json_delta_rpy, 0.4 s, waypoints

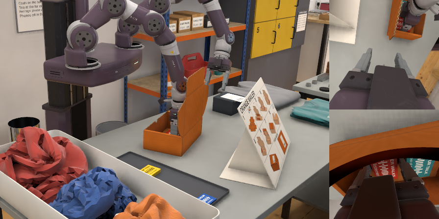R 361 51 15, 0 0 -100, 0 -100 0, 80. L 453 241 189, 0 -50 -86, -100 1 0, 66. Base. Camera 929 -1506 731, -35 87 -34, 92 39 3

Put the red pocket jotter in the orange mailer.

{"right": {"position": {"x": 0.7, "y": -0.1, "z": 30.3}, "rotation": {"roll": 0.0, "pitch": 0.1, "yaw": 0.0}, "grip": 0.85}, "left": {"position": {"x": 0.5, "y": 0.1, "z": -0.2}, "rotation": {"roll": 0.1, "pitch": 0.1, "yaw": 0.0}}, "base": {"forward": 0.2, "left": 0.0, "turn_left": 0.0}}
